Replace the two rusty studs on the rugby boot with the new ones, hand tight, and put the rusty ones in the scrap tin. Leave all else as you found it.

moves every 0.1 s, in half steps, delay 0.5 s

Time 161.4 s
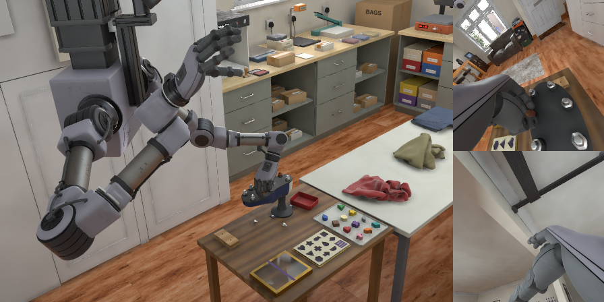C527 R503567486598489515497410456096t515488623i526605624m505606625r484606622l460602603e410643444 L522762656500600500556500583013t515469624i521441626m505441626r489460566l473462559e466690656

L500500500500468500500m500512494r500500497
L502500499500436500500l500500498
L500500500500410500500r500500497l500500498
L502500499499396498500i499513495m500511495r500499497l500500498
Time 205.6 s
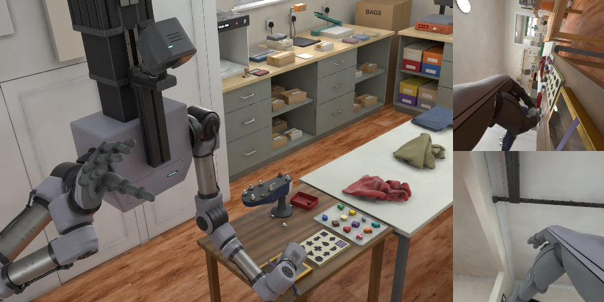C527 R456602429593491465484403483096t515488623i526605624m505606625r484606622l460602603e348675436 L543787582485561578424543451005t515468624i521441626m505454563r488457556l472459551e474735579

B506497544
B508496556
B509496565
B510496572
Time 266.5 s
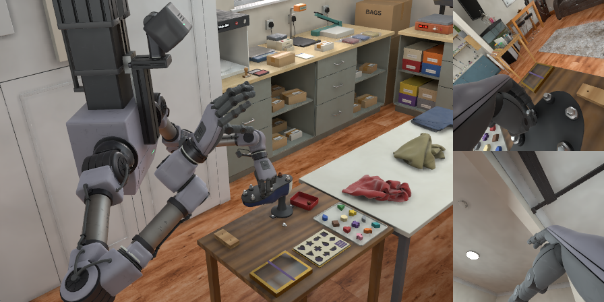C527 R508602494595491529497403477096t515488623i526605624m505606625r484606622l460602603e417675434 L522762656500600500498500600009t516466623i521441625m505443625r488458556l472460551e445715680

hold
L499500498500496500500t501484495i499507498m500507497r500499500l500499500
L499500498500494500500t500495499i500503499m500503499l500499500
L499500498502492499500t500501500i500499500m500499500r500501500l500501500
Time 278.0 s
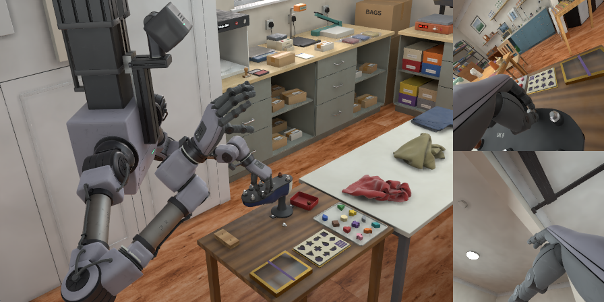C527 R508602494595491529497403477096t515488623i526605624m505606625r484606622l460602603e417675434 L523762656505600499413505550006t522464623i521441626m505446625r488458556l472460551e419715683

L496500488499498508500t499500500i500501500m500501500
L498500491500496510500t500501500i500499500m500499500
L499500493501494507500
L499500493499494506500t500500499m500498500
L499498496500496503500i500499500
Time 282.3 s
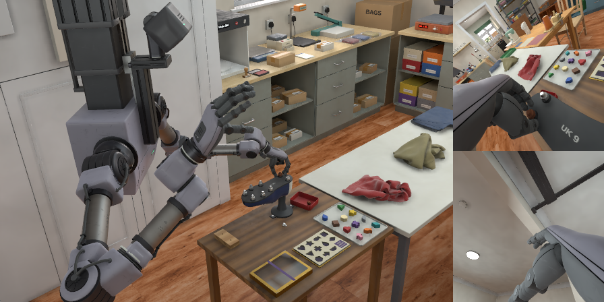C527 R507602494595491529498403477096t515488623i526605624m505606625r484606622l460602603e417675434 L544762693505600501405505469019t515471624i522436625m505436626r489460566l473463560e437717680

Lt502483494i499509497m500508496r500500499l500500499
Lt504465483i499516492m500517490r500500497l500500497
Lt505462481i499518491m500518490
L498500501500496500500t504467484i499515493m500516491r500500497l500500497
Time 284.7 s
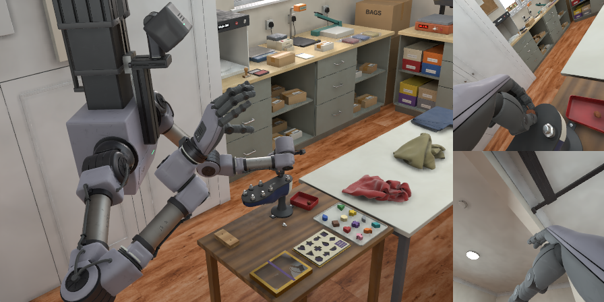C527 R508602494595491529497403477096t515488623i526605624m505606625r484606622l460602603e418675434 L545762694499600505528505404008t516465623i521443625m505441625r488457556l472460550e472718648

L497500503499496498500t504460477i498522489m500521487
L497500503496478498500t502465482i498519492m500518490
L498500504495456497500t502469485i499517493m500516491
L498500504493432498500t501471487i499516494m500515492
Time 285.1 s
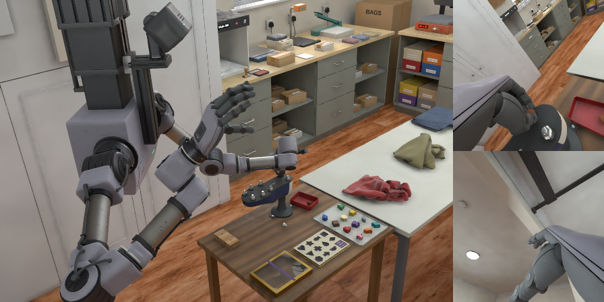C527 R508602494595491529498403477096t515488623i526605624m505606625r484606622l460602603e417675434 L545762693498600506530506405007t518465623i521442625m505442625r488457556l472460550e473718648

L498500504495420497500t502473488i499515494m500514492
L497500503496426498500t501476490i499512495m500512494
L497500500499438498500t501482493i499508497m500509495r500500499
L497500500500464500500t502482494i499507498m500509496
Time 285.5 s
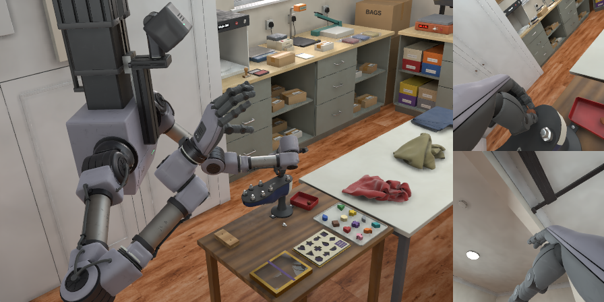C527 R508602494595491529497403477096t515488623i526605624m505606625r484606622l460602603e417675434 L545762694499600503550503414008t517465624i521442625m505442625r488457556l472460550e477715648

L499500498500486500500t503479492i499508497m500510495
Lt503477491i499509496
Lt503475490i499511496m500512494r500500501
Lt502481493i499508497m500509496
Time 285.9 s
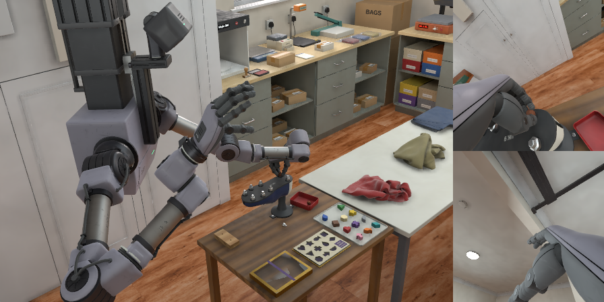C527 R508602494595491529497403477096t515488623i526605624m505606625r484606622l460602603e417675434 L544762694500600500585500447009t515467624i521443625m505442625r488457555l472460550e492699648

Lt501493498i500503499m500503498r500499500
L499500498499504498500t500501500i500499500m500499500r500500499
L499500498499506498500
L499500498500506500500t500501500i500499500m500499500
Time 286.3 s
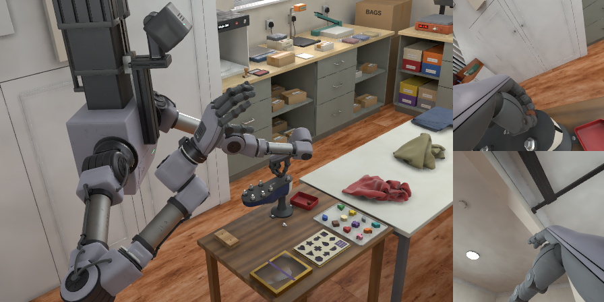C527 R508602494595491529498403477096t515488623i526605624m505606625r484606622l460602603e417675434 L544762694500600501587501450010t515467624i521443625m505442625r488457556l472460550e494695647

L502500499500506500500m500498500
L502502499500512500500t500502500i500497500m500497500
L500502500500538500500t500505500i501493500m500494500r500501503l500501503
L500502500500568500500i501493500r500501505l500501504
L499502498500596500500t500502500i500496500r500500507l500501504
L500500497500610500500r500501505l500501505
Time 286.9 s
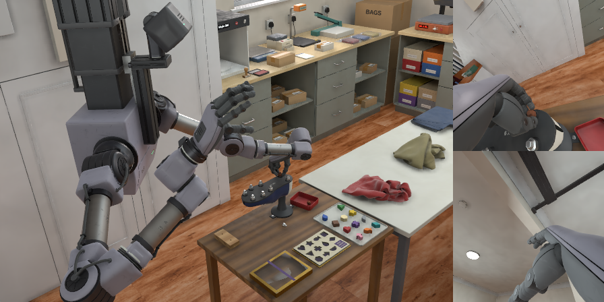C527 R507602494595491529498403477096t515488623i526605624m505606625r484606622l460602603e417675434 L544762694500600500585500447014t515469624i522440625m505440625r488457555l472460550e493698648

L499500498500618500500t500499500r500501505l500501504
L499500498500620500500r500502504l500501504
L500500500500620500500r500501503
L500500500499620498500
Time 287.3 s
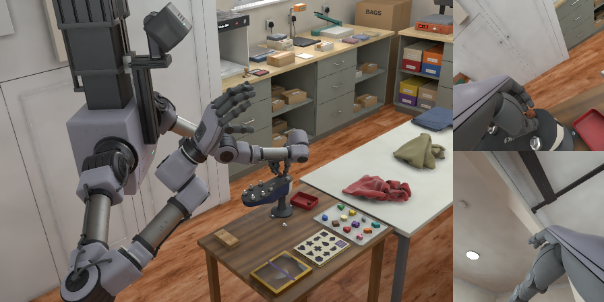C527 R507602494595491529498403477096t515488623i526605624m505606625r484606622l460602603e417675434 L545762694500600500554500416025t515474624i522433625m505434625r488458560l473461554e480712648

L500500500499620498500r500500501
L500498500499618498500
L500498500499620498500
L498498501497616500500
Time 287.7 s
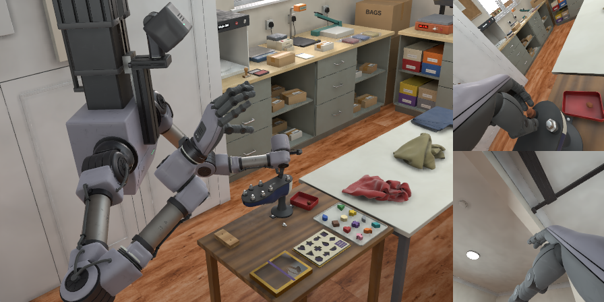C527 R507602494595491530498403477096t515488623i526605624m505606625r484606622l460602603e417675434 L544762693499600500484500401024t515473624i522433625m505434625r489460565l473462559e457724656

L500498503497612500500
L501498502496606498500
L501498502496602498500
L501498504497602500500
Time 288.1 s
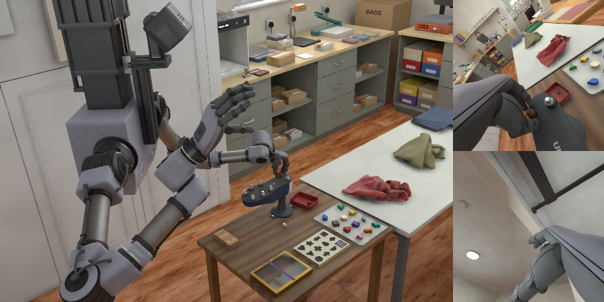C527 R507602494595491530498403477096t515488623i526605624m505606625r484606622l460602603e418675434 L544762693499600501409500458024t515473624i522433625m505434625r489460566l473462559e441719676

L502496506498606501500
L503496503497610503500
L503496500496610501500
L502496499496592501500
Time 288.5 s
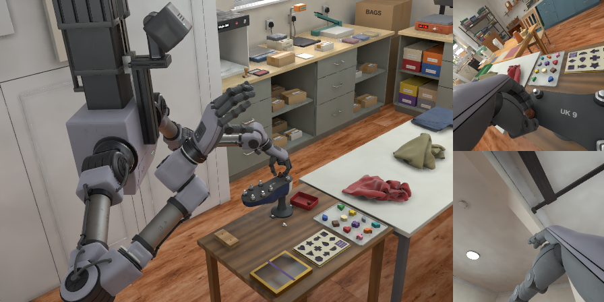C527 R507602494595491530498403477096t515488623i526605624m505606625r484606622l460602603e417675434 L544763693499600501403499524024t515473624i522433625m505434625r489460566l473462559e442707689

L499498498498576501500
L499498496500546503500
hold
hold
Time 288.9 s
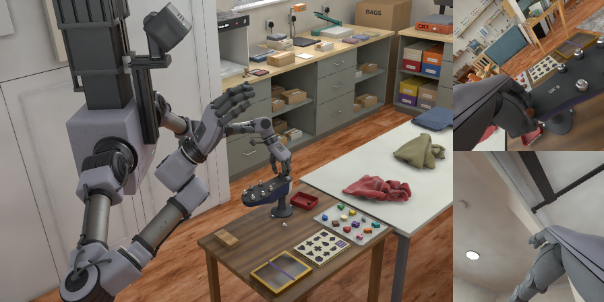C527 R507602494595491529498403477096t515488623i526605624m505606625r484606622l460602603e417675434 L544763694500600502447499585024t515473624i522434625m505434625r489460566l473462559e464702683

hold
L499498498498500501500
hold
L500500500t500497500i500503500m500502500
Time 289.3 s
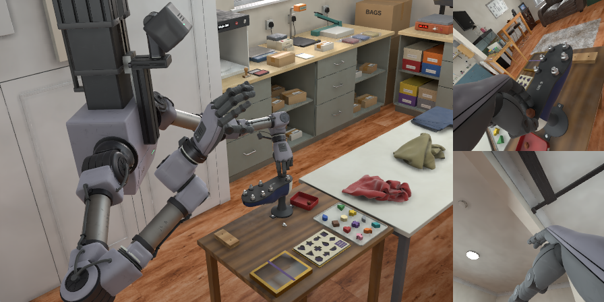C527 R508602494595491529497403477096t515488623i526605624m505606625r484606622l460602603e417675434 L544762693501600500490500599024t515473624i522434625m505434625r489460566l473462559e480695675

Lt500495500i500505500m500504500
Lm500504500
Lt500496500i500505500m500504500
Lt500501500i500505500m500504500
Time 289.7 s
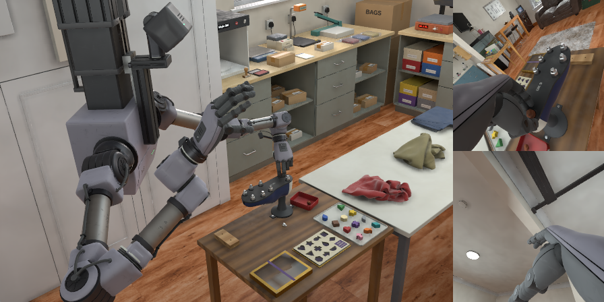C527 R508602494595491529498403477096t515488623i526605624m505606625r484606622l460602603e417675434 L544762693500600500490500600024t515473624i522434625m505434625r489460566l473462559e481694675

Lt500501500i500505500m500504500
Lm500505500
Lt500495499i500502499m500501499
Lt501486496i500506498m500504498r500500498l500500498
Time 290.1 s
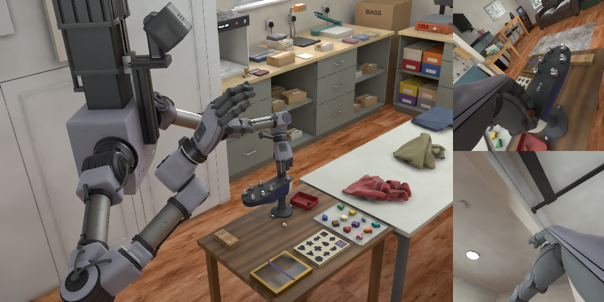C527 R507602494595491529498403477096t515488623i526605624m505606625r484606622l460602603e417675434 L544762693500600500490500599015t515469624i522439625m505438625r489460566l473462559e481694675

Lt502478492i499510496m500508495r500500497
L501500502500488500500t503477491i499512495m500510495l500500497
L501500502500462500500t503477492i499512495m500511495r500500497
L501500502502438499500t503476491i499513495r500500497l500500498
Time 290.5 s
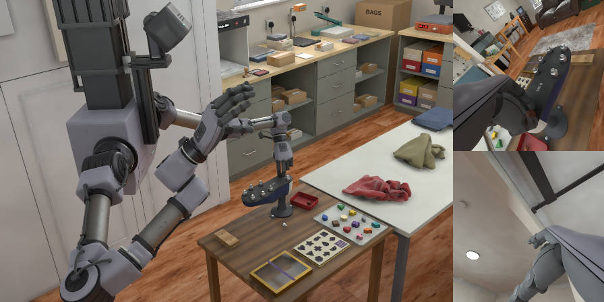C527 R507602494595491529498403477096t515488623i526605624m505606625r484606622l460602603e417675434 L544762693500600500490500599011t515468624i521442625m505441625r489460566l473462559e481694675

L501500502502412499500m500512494l500500498
L501500502500392500500t503477491r500500497l500500498
L500500500499388498500
L500500500500394497500r500499497l500499498
L502500499500398497500
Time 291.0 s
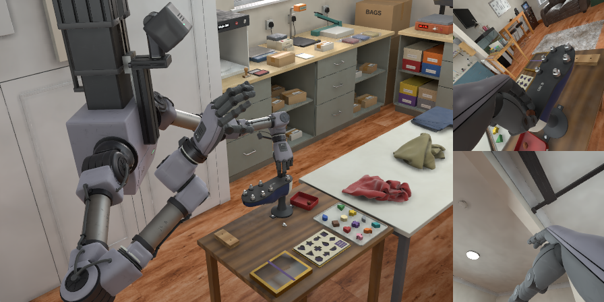C527 R507602494595491530498403477096t515488623i526605624m505606625r484606622l460602603e417675434 L544762693500600500467499594009t515466624i521442625m505441625r489460562l473462556e469701680

L503500500502398499500
L501500502500392500500r500499498l500499498
L501500502502388499500
L501500502502382499500
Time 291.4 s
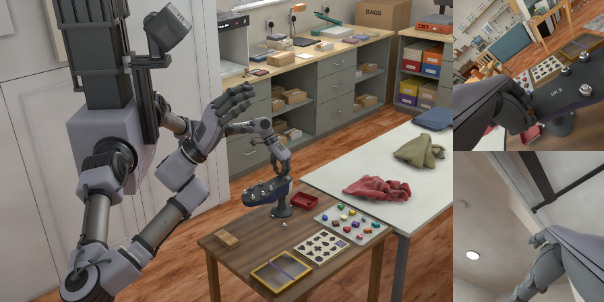C527 R507602494595491530498403477096t515488623i526605624m505606625r484606622l460602603e417675434 L544762693499600500416499554009t514466624i521442625m505441625r489460559l473462554e445706690

L501500502503380500500
L500500503501378502500
L500500503503376503500
L500500503503378503500
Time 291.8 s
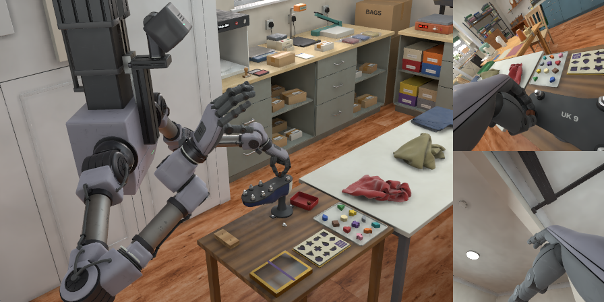C527 R508602494595491529498403477096t515488623i526605624m505606625r484606622l460602603e417675434 L544762693499600499402499482009t514466624i521443625m505441625r488458556l472461552e439716680

L498500501503380503500
L498500501501380502500
L498500501500382503500
L497500500500386503500
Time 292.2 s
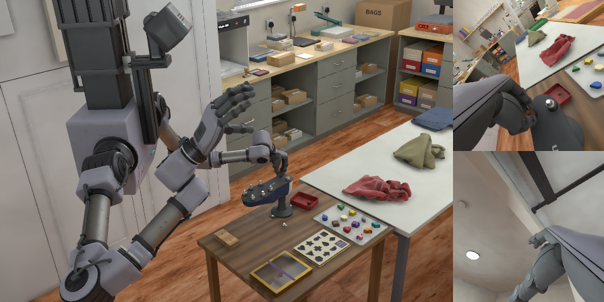C527 R508602494595491529497403477096t515488623i526605624m505606625r484606622l460602603e417675434 L545762693501600499459499409009t514467624i521443625m505441625r488458556l472461551e453724660

L497500500501402502500t505476491r500499500l500499500
L497500500501418502500
L497500500500450500500
L499500498500478500500
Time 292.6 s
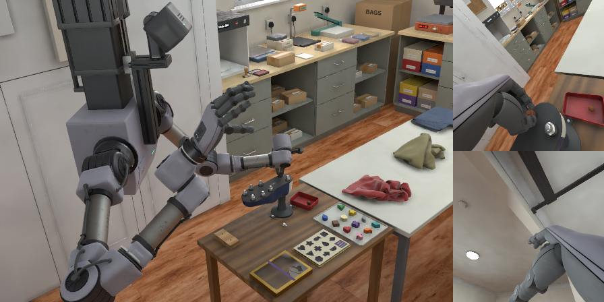C527 R508602494595491529497403477096t515488623i526605624m505606625r484606622l460602603e417675434 L545762694500600500543499410009t514466624i521443625m505441625r488458556l472461551e476715649

hold
L499500498
hold
hold
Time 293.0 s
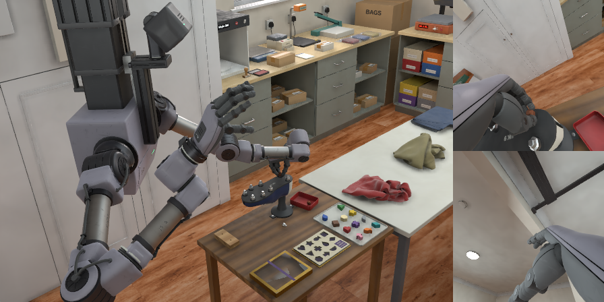C527 R508602494595491529497403477096t515488623i526605624m505606625r484606622l460602603e417675434 L545762694500600500585500448009t515466624i521442625m505442624r488457556l472460551e493697648

L499500498498502501500t502480493i499511496m500509496
L499500498498504501500t501491497i500505498m500504498
L499500498500506500500t500501500i500499500m500499500
L499500498500506500500
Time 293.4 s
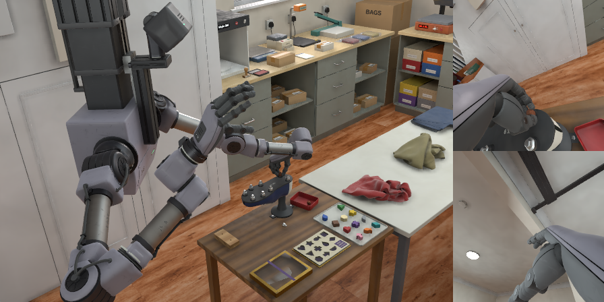C527 R508602494595491529498403477096t515488623i526605624m505606625r484606622l460602603e417675434 L544762694500600500587500450009t516466624i521442625m505442624r488457556l472460551e494696647

L499500498500506500500
L500500500500512500500t499500500i500500499m500499500
L502502499500538500500t500502500i500498500m500498500
L502502499500568500500t500506500i501493500m500493500r500501502l500501502
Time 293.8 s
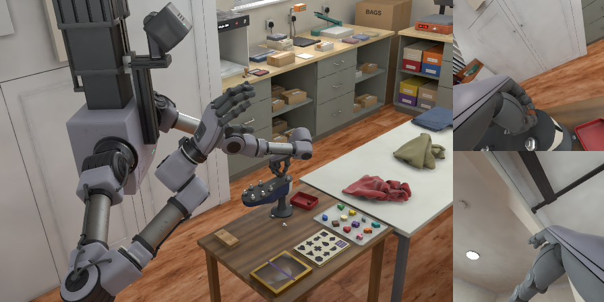C527 R508602494595491529498403477096t515488623i526605624m505606625r484606622l460602603e417675434 L544762694500600500586500449010t516467624i521442625m505442625r488457556l472460551e494697648

L499502498500594500500t500505500m500493500r500501505l500501504
L499502498500612500500t499502500m500495500r500501505l500501504
L497502500500616500500i500499500m500499501r500501505l500501505
L500500500499618498500r500501505l500501504
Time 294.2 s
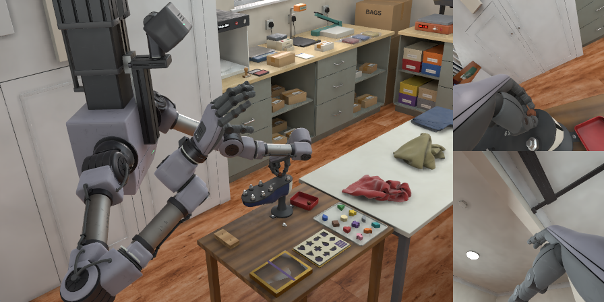C527 R508602494595491529498403477096t515488623i526605624m505606625r484606622l460602603e417675434 L544762694500600500581500442014t516469624i522440625m505440625r488457556l472460551e489702648

L500498500499620498500m500501500r500501504l500501504
L500498500499618498500r500501503
L500500500499618498500
L500500500499622498500
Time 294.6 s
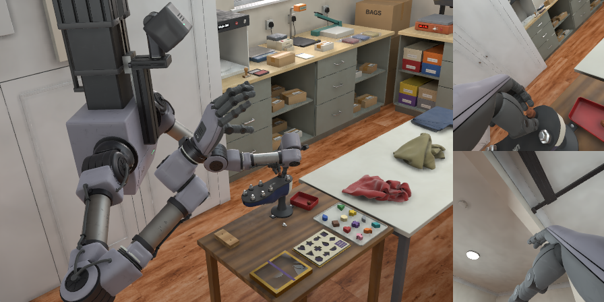C527 R507602494595491530498403477096t515488623i526605624m505606625r484606622l460602603e417675434 L544762693499600500516500401025t515473624i522433626m505433625r488458561l473461556e468720651

L498500501499618498500
L500498500497616500500
L501498502497614500500
L501498504496608498500
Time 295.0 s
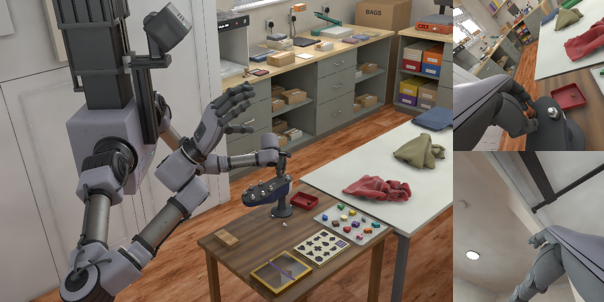C527 R508602494595491530498403477096t515488623i526605624m505606625r484606622l460602603e418675434 L544762693499600500444500417024t515473624i522433626m505434625r489460565l473462559e447723665

L500498503496602498500
L501496504497602500500
L501496504497606500500
L504498505496612501500
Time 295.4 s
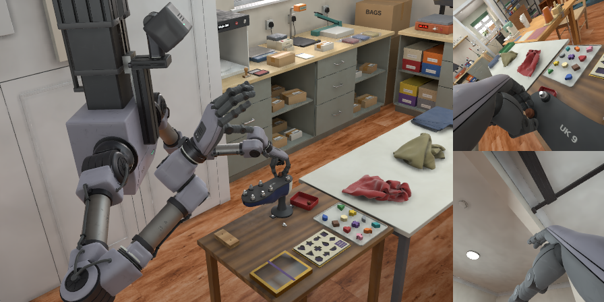C527 R507602494595491530498403477096t515488623i526605624m505606625r484606622l460602603e417675434 L544762692498600501401499487024t515473624i522433626m505434625r489460566l473462560e439713684

L501498502496606501500
L503496497496592501500
L500496497498574501500
L499496496500546503500
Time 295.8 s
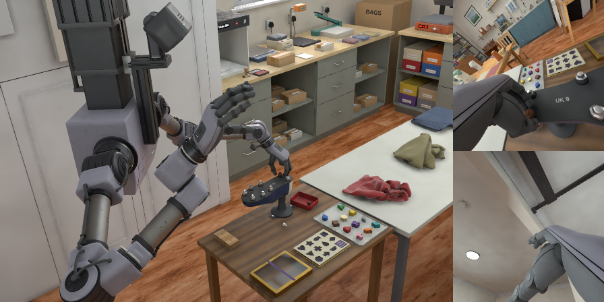C527 R507602494595491529498403477096t515488623i526605624m505606625r484606622l460602603e417675434 L544762693500600502425498566024t515473624i522433626m505434625r489460566l473462560e450705688

L499496496500518503500
L497500500500504503500
hold
hold
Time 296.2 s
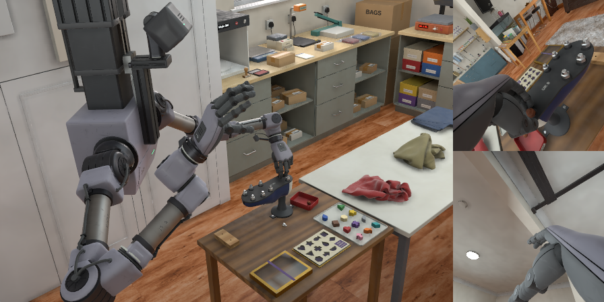C527 R507602494595491529497403477096t515488623i526605624m505606625r484606622l460602603e417675434 L544762694501600500476500597024t515473624i522433626m505434625r489460566l473462560e476697677

hold
hold
Lt500497500i500504500m500502500
Lt500495500i499506500m500504500
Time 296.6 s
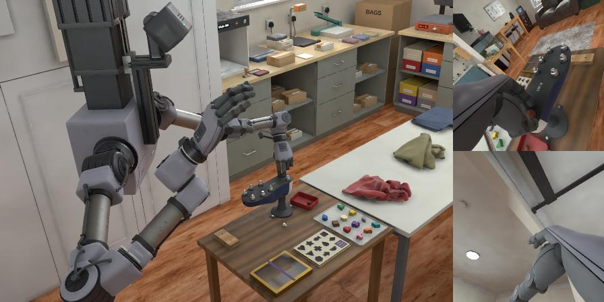C527 R507602494595491529498403477096t515488623i526605624m505606625r484606622l460602603e417675434 L544762693500600500490500600024t515473624i522433626m505434625r489460566l473462560e481694675

Lm500504500
Lt500496500i499506500m500504500
Lt500501500i499506500m500504500
Li499506500m500504501
Li500501499m500505500
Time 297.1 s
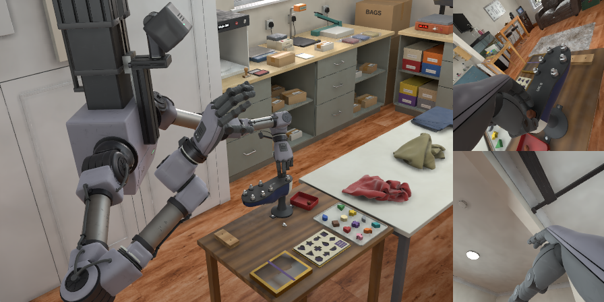C527 R507602494595491529498403477096t515488623i526605624m505606625r484606622l460602603e417675434 L544762693500600500490500600017t515470624i522438626m505437625r489460566l473462560e481694675

Lm500505500
Lt500498499i500504499m500501499
Lt501489497i499509498m500504498r500500499l500500499
L498500501t502481495i499512497m500508496r500500497l500500497
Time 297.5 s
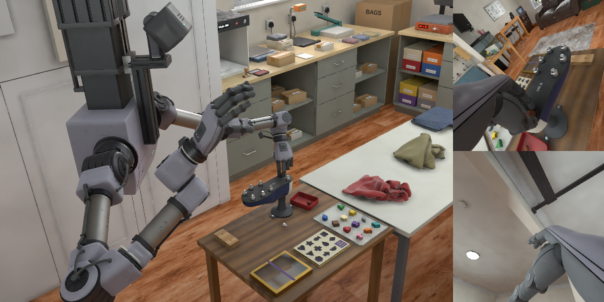C527 R507602494595491529498403477096t515488623i526605624m505606625r484606622l460602603e417675434 L544762693500600500490500600013t515470625i521442626m505441626r489460566l473462560e481694675

Lt502481494i499512496m500509496
L500500503500486500500r500500497
L500500503500460500500r500500497l500500498
L500500503503438500500t502481494i499513495m500509495l500500498
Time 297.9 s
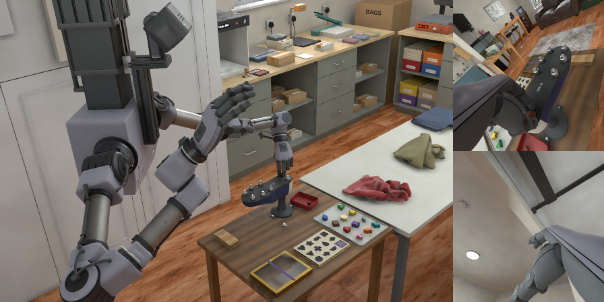C527 R507602494595491529498403477096t515488623i526605624m505606625r484606622l460602603e417675434 L544762693500600500490500600012t515470624i521443626m505443625r489460566l473462559e481694675

L500502503503412500500t503479492i499514494m500511494r500500497l500500498
L500502503500394500500t504477492i499515494m500513494l500500498
L498500501499388498500t504476491i499516494m500512494r500499497l500499498
L498500501500394497500l500499498
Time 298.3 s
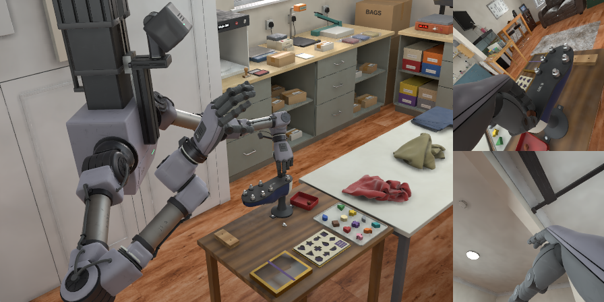C527 R508602494595491530498403477096t515488623i526605624m505606625r484606622l460602603e417675434 L544762693500600500478500598010t515468624i521443626m505443626r489460562l473462556e475698678

L497500500500394497500m500513493r500499498l500499498
L498502501502396499500
L499502498500394500500
L499502498500388500500i499516493r500498499l500499499
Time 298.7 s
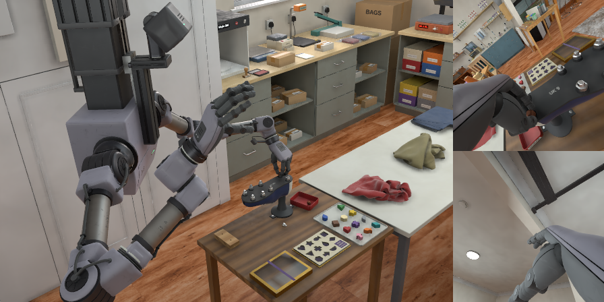C527 R508602494595491530498403477096t515488623i526605624m505606625r484606622l460602603e417675434 L544762693499600500416499554009t514468624i521444626m505442626r488459558l473461553e450705688

L500502500502380499500
L498502501503378500500
L497500500501376502500
L497500500501378502500
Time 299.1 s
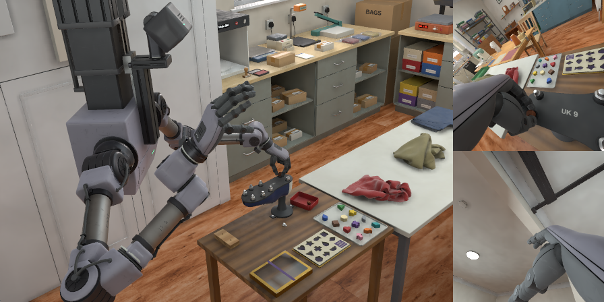C527 R508602494595491529498403477096t515488623i526605624m505606625r484606622l460602603e417675434 L544762693499600499402499483009t514467624i521443626m505442625r488459556l472461552e439712685

L499502498501380502500
L499502498503380503500
L499500498500376503500
L499500498500378503500
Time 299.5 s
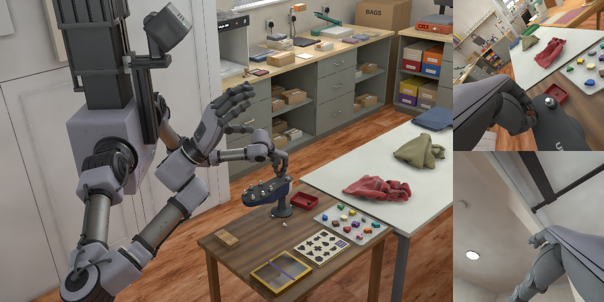C527 R508602494595491529497403477096t515488623i526605624m505606625r484606622l460602603e417675434 L545762694500600499449499414009t514467624i521443626m505443625r488457556l472460551e448723665

L499500498501384502500
L499500496501398502500
L500500497500416503500
L499500496500448503500
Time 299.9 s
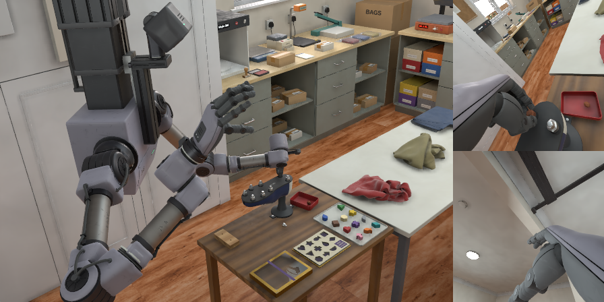C527 R508602494595491529497403477096t515488623i526605624m505606625r484606622l460602603e417675434 L545762694501600499532499405009t514468624i521444626m505443625r488457556l472460551e470719651

L499500496500478500500
Lt506476491m500511495
hold
Lt504480493i499513495m500509496
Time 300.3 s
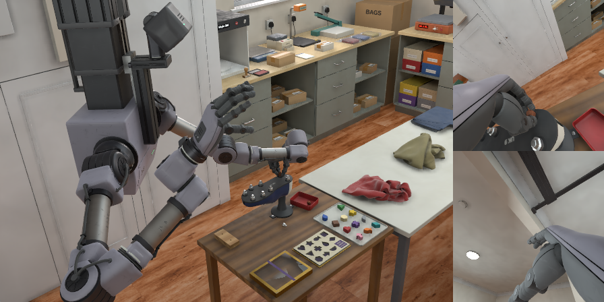C527 R507602494595491529498403477096t515488623i526605624m505606625r484606622l460602603e417675434 L544762694500600500581500442009t514468624i521444626m505443625r488457556l472460551e491700648

L500500497498502501500t501492498i500505498m500503498
L503500497498504501500t499500500i500500499m500499500
L503500497500504500500t499501500i500500499
L500500497500504500500i500501500m500499500
